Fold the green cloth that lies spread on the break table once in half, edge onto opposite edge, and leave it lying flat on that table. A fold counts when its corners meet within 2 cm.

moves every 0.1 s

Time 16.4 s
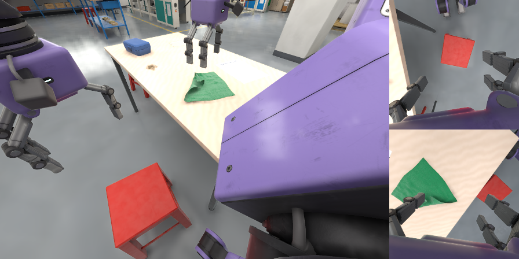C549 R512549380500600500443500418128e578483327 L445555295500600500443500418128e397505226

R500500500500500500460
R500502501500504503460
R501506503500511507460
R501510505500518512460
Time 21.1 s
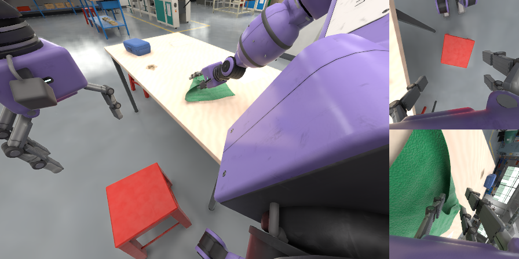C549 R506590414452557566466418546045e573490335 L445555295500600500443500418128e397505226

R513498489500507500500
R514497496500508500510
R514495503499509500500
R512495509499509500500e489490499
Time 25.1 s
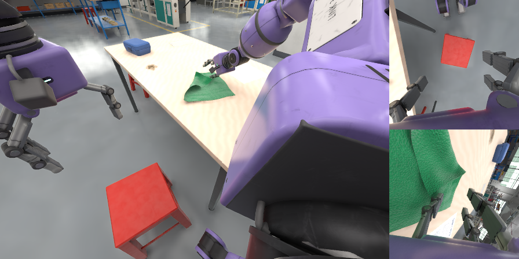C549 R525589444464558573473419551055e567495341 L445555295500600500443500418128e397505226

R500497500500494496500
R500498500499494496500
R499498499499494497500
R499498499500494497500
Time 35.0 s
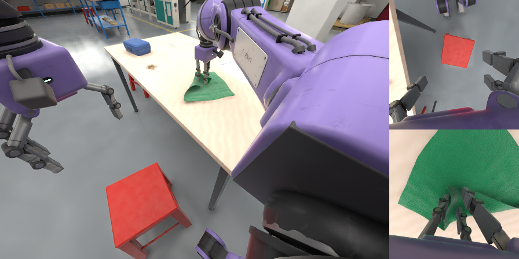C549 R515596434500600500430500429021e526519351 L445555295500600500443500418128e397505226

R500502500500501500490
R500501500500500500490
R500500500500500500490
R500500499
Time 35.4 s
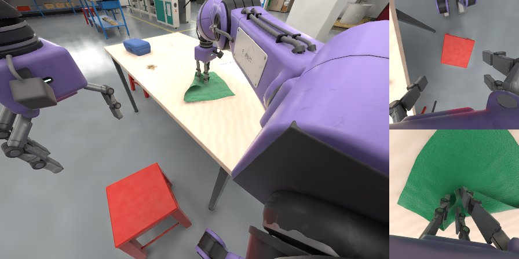C549 R515596434500600500430500429019e526519351 L445555295500600500443500418128e397505226

R500500500500500500493
R500500500500500500494
R500500500500500500494
R500500500500500500494
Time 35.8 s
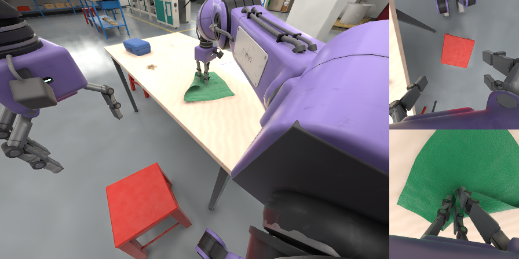C549 R515596433500600500430500429010e526518351 L445555295500600500443500418128e397505226

R500500500500500500495
hold
hold
hold
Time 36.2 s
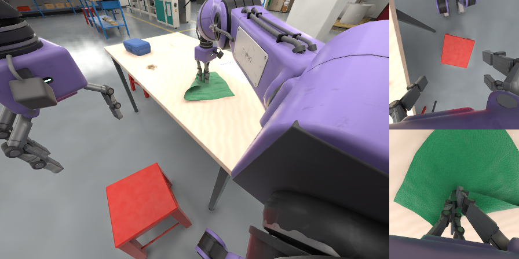C549 R515596434500600500430500429000e526519351 L445555295500600500443500418128e397505226

hold
hold
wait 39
R505496501500495500500
R510493503500489500500
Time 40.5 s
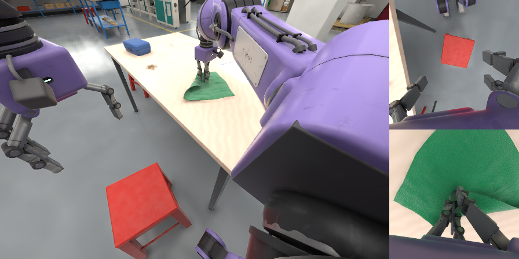C549 R515595434500600500432500427000e526518351 L445555295500600500443500418128e397505226

R512491505500486500500
R512493506500485500500
R512494508502484499500
R512496509503484499500
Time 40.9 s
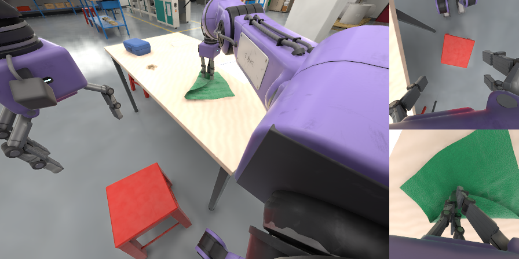C549 R520593436500600500447501415000e529522352 L445555295500600500443500418128e397505226

R510496508503486499500
R509498507503488498500
R504499504502493499500
hold
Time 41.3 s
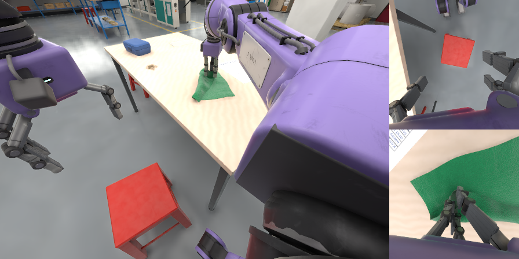C549 R524591439502600505466505406000e531521352 L445555295500600500443500418128e397505226

hold
hold
R505499503502496499500
R509498506504490499500
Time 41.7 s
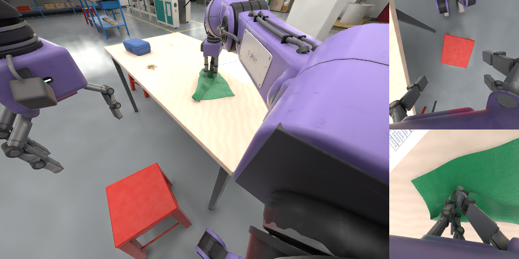C549 R525591440502600506468507405000e531519352 L445555295500600500443500418128e397505226

R511497508505487499500
R512498509506486498500
R511499509507485499500
R510500510507484499500
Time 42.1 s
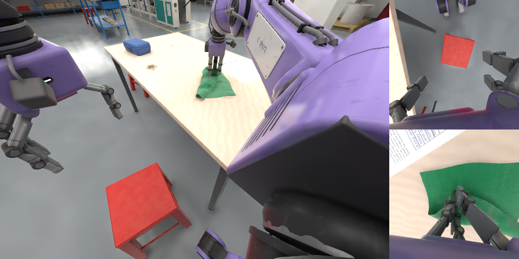C549 R530590443502599515489516402000e536512351 L445555295500600500443500418128e397505226

R509501510508485500500
R507502511508485500500
R506502512507485500500
R505502512507485501500
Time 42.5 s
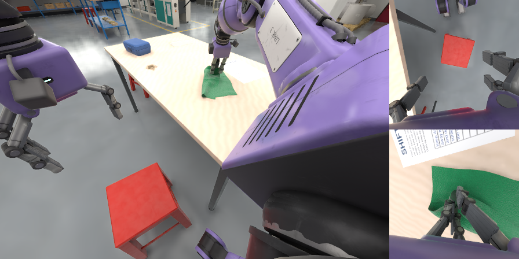C549 R533591448497596526512526404000e541509351 L445555295500600500443500418128e397505226

R505503511507487501500
R503502509506490502500
R502501505503494501500
R500500502
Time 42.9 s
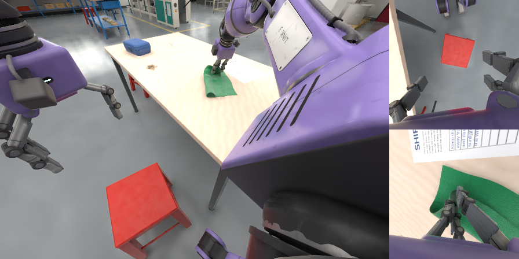C549 R535592451491594533526534409000e546509351 L445555295500600500443500418128e397505226

hold
hold
R499501505502499501500
R497502510504497501500
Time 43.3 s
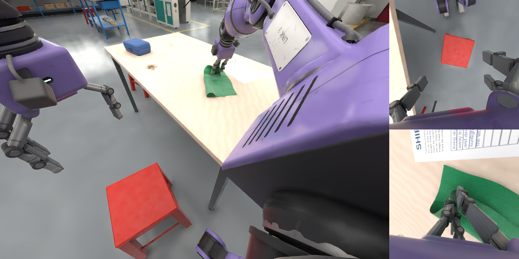C549 R535592452490594533527534410000e546510351 L445555295500600500443500418128e397505226

R498504513505498501500
R498505513505500502500
R498506512505501502500
R498506510504501501500
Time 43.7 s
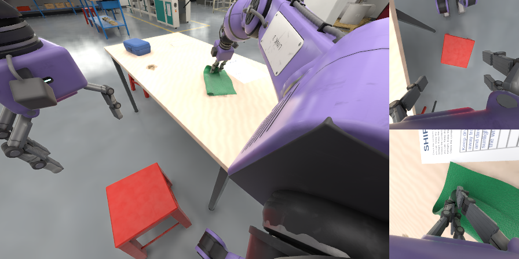C549 R533594458487591540527542413000e545515352 L445555295500600500443500418128e397505226

R499504506
hold
hold
hold
